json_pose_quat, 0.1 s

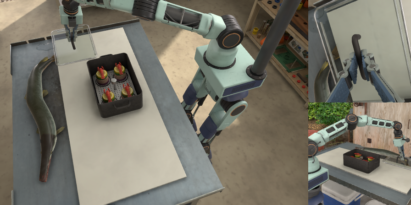R 658 -403 128, 19 -22 -96, -98 1 -20, 12. Base. Camera 609 697 957, -21 -56 -81, -94 33 1
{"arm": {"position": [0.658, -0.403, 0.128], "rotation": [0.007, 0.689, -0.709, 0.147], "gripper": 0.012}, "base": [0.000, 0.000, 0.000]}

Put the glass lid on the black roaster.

{"arm": {"position": [0.657, -0.399, 0.184], "rotation": [0.006, 0.689, -0.709, 0.150], "gripper": 0.000}}
